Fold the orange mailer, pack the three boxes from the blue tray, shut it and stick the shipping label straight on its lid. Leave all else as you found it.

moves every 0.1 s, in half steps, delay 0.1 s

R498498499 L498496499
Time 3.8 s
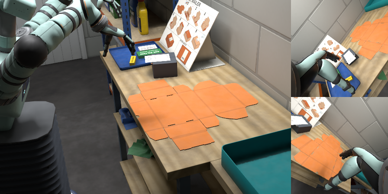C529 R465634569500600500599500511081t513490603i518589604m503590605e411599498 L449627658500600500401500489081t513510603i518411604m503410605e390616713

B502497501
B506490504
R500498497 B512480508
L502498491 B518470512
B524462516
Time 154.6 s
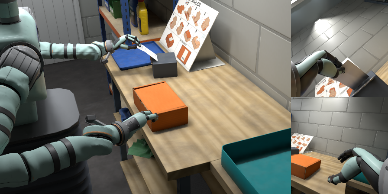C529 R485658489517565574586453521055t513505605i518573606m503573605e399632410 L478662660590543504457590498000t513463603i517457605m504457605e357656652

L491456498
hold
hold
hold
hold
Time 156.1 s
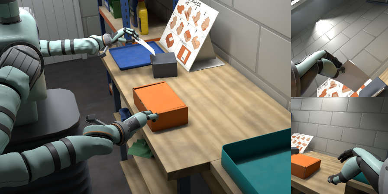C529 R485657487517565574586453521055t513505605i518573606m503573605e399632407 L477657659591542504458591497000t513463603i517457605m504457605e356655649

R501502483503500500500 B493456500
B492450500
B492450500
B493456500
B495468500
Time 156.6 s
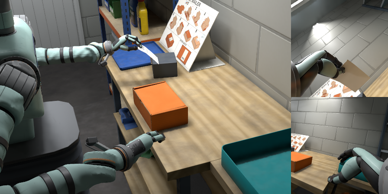C529 R489658458518564575586453520055t513505605i518573606m503573605e403632382 L481656629591542504458591499000t513463603i517457605m504457605e360655624

B497484500
hold
hold
hold
hold
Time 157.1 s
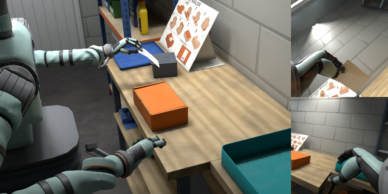C529 R489658457517565574586453521055t513505605i518573606m503573605e403632377 L481657629591542504458591498000t513463603i517457605m504457605e360655620

hold
hold
hold
Lt506468479m501515491
hold
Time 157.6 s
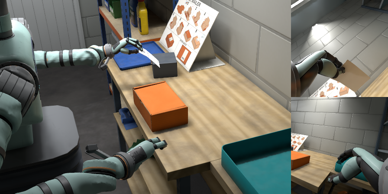C529 R490658456518564575586453520055t513505605i518573606m503573605e403632378 L481656627591542504458591498000t513463603i517457605m504457605e360655620

L498498499
L500500459501494493500
L501502408502486481500
L501502379505480475500
L500502373506478474500
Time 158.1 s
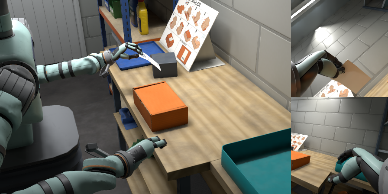C529 R490658456518564574586453521055t513505605i518573606m503573605e403632378 L482657611594532513468595496000t513463603i517457605m503457605e362673597

L503502373505480475500
L509502375503482477500
L527506385501488483500
L549512396500494490500
L550514420
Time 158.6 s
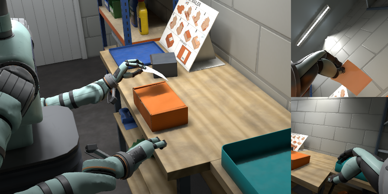C529 R489658456518564575586453520055t513505605i518573606m503573605e403632378 L488659579595514529486599496000t513463603i517457605m503457605e371682561

L537514448e534502481
L520512475
L505504494500502500500
hold
hold
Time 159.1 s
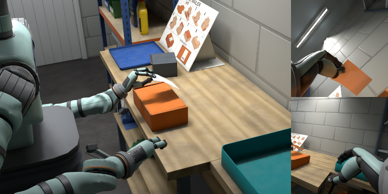C529 R490658456517564575586453520055t513505605i518573606m503573605e403632377 L494661571595514528487599496000t513463603i517457605m503457605e376683558

hold
hold
hold
L499500504
hold
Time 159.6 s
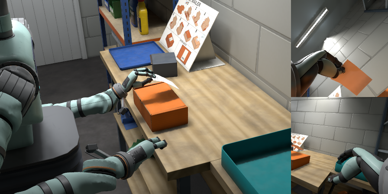C529 R490658456518564575586453520055t513505605i518573606m503573605e403632378 L494661571595514528487599496000t513463603i517457605m503457605e376683559

L497498503
hold
hold
R514500558495490491500t500503500i500497500m500496500e589452483 L493512496
R530502612490480484500t500509500i500492500m500491500e680410482 L487524494
R534504619488478483500t500511500i500489500m500489500 L490532497499500502500t505468479i497527482m502515490
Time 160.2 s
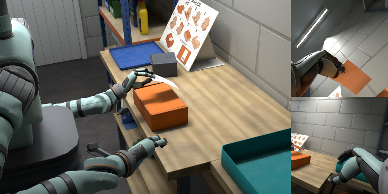C529 R491658465516565575582449526052t513507605i518571606m503571605e423623375 L492663570595514528487599496000t513463603i517457605m503457605e374682559

R536506610486480483500t500510500i500496500m500495500e653474535 L490534500498500506500
R534504613485480480500t500503500i500495500m500496500e633508552 L486532499497500510500
R530502618485478480500i500499500m501500500e626518567 L480528496497500513500
R529502622485476480500t500507498i500492498m500496499e625512581 L478528495495500519500
R532502625485476480500t500501500i500498500m500499500 L481530498493500525500e475496474
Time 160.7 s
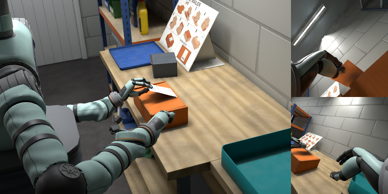C529 R501661496514571569565441548034t513516605i518562606m504562605e460624391 L488673569593523528478597494000t513463603i518457605m503457605e369682556

R532502625485476480500t500507499i500495499m500498500 L488518498495502519500e484496485
R532502628485476480500t500499501i500502501m500500501 L494504501496502507500e492498494
R532502628485476480500
R531502626485476480500t500497500
R529502625485478480500i500501500
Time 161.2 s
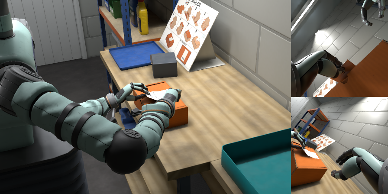C529 R511663530513577563540438568029t513519605i518560606m504561606e484623422 L487677569590534526467594490000t513463603i518457605m503457605e366681553

R529502625485478480500
R522500603488482483500
R510498573493488489500 L497498500
R501496540497494495500
R499496514
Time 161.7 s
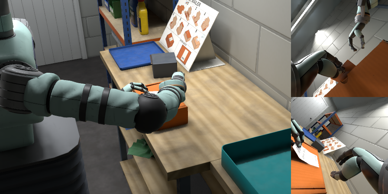C529 R517665556513581557520441578030t513518604i518560605m504561606e491620446 L487677569590534526467594490000t513463603i518457605m503457605e366681553

hold
Lt504469480i497527482
hold
hold
hold
L498496499
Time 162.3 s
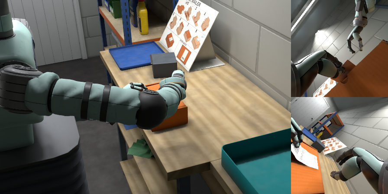C529 R517665557514581557519441578030t513518604i518560605m504561606e491620447 L487677569590534526467594490000t513463603i518457605m503457605e366681553

hold
hold
R485506534
R473514571
R469516586
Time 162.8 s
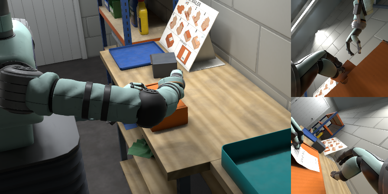C529 R514667565514581557519441578030t513518604i518560605m504561606e491622454 L487677568590534526467594490000t513463603i518457605m503457605e366681553

R470518581
R475532559
R481544533
R488538511
R494522501
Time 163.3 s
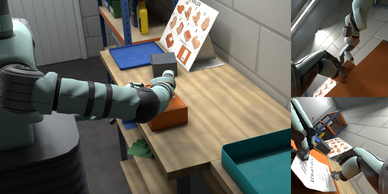C529 R509676578514581557519441578029t513519604i518560605m504561606e486631467 L487677569590534526467594490000t513463603i518457605m503457605e366681553

R496510499
hold
Rt500495502
Rt500494502
Rt500492502
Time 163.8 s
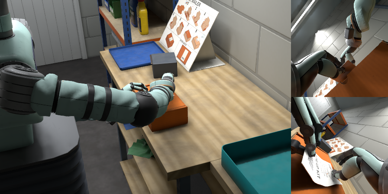C529 R508677578514581557519441578025t513523604i518560605m504561606e486632467 L487677568590534526467594490000t513463603i518457605m503457605e366681553

R500506503
R500508503t500490502
Rt500489502
R499508502t500488502
Rt500486501
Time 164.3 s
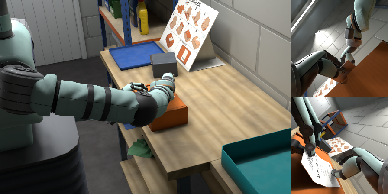C529 R509677578514581557519441578024t513524604i518560605m504561606e486632467 L487677568590534526467594490000t513463603i518457605m503457605e367681553

Rt499485501
Rt499484501 Lt503476487i498522487m501512492
Rt499483501 L497496500t501491497i499508497m501504498
Rt499482501 L497494500t500501500i500499500m499500500
R499508502t499481502 L500494500t500501500i500499500m499499500e499500504
Rt499481502 L500494500t500501500i500498500m499498500e501500508
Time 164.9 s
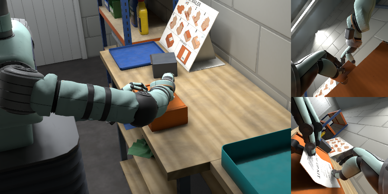C529 R509677578514581557519441578026t513522603i518560605m504561606e486632467 L486676568590534526467594490000t513465604i517456605m503456605e366681554

Rt499480502 L500494500t500502500i500498500m500498500e499500507
Rt499479501 L499494502t500506500i500495500m500493500e499502504
L499494502t500512500i500490500m500490500e499502504
Rt499478500 Lt500512500e499500504
Rt499477500 Lt500511500
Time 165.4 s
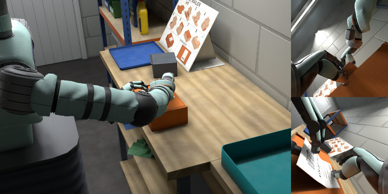C529 R509677578514581557520441578026t513522604i518560605m504561606e486632467 L486675568590534526467594490014t513474604i517448605m503448605e366681555

Rt499476500 Lt500507500
Lm501499500
Rt498475501
Rt498475500 Lt500499500
Rt498474500 L498496499
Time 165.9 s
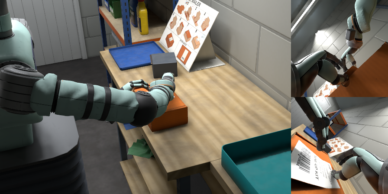C529 R509677578514581557519441578027t513521604i518560605m504561606e486632467 L487675569590534526467594490026t513483604i517445605m504444605e366681555

L494496498t500497501
Rt499474500 L490498497t500497501
L485498496t500496500
L479496494t499496500
Rt498475499 L472494493t499496499
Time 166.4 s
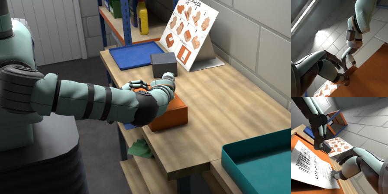C529 R509677578514581557520441578029t514519604i518560605m504561606e486631467 L485675568590534526467594490023t513480605i517445605m504444605e364681555

Rt497476499 L469496493
L457498496t500499500
Rt498477500 L442496501500500503500
Rt498478500 L445490522
R500510500t498479500 L455484548499500504500
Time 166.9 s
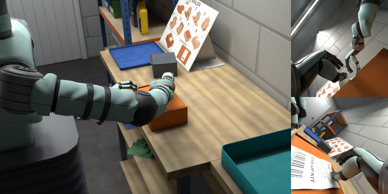C529 R508677578514581557520441578029t513519604i518560605m504561606e486631467 L472674567590536526466593490020t512477605i517445605m504444605e351677555

R500502500t499479499 L462482562
R498492499t499480499 L464482563499498504500
R490482497t499482499e511474496 L465482562498498506500
R476480491t499488500 L464482556499500504500
R459488484t500496500 L476486532
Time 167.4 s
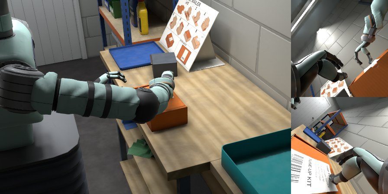C529 R507674578514581557520441579044t512504603i518560605m504561606e488627466 L462671584588540525461592489020t512477605i517445605m504444605e341674563

R451500481t501511501 L491492508500498500500
R465516486t501515501
R485524493t501513501 L500498497
R495518496 L500500500500500500500
R500508500t500501501 L500500500
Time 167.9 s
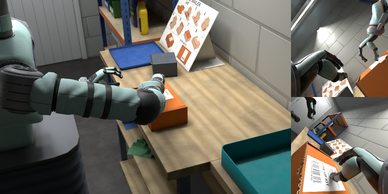C529 R499677575514581557519441578028t513520604i518560605m504561606e488629463 L460669587588541526461591489020t512477605i517445605m504444605e340673563

R500496503t500498501
R497488503t500496501
R488478498t500496500
R475474490t500498500
R456486484
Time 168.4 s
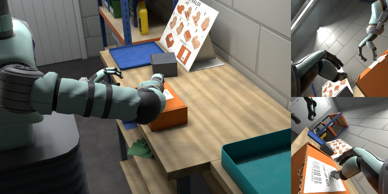C529 R498674575514581557520441579030t513518605i518560605m504561606e489626462 L460670587588541526461591488020t512477605i517445605m504444605e340673563

R447500482e502498491
R465518486
R485528496
R496520499
R498506499
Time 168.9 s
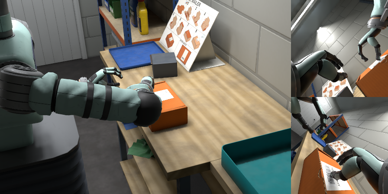C529 R489677572514581557519441578027t513521604i518560605m504561606e488629461 L460670587588541526461591489020t512477605i517445605m504444605e340673563

R500494500
R500480497t500494501
R498456483
R496438461t500499500
R498444436e515446440
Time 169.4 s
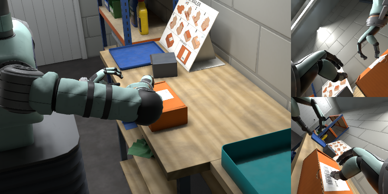C529 R489672569514581557520441579031t513517605i518560605m504561606e491622456 L460670587588541526461591488020t512477605i517445605m504444605e340673563

R500458418500500500500
R503464412
R503466412
R503466412e488462410
R500468418
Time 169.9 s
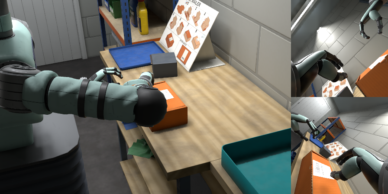C529 R490661547514581557520441578030t513518605i518560605m504561606e490611433 L460670587588541526461591489020t512477605i517445605m504444605e340673563

R498480449
R498492483
hold
hold
hold
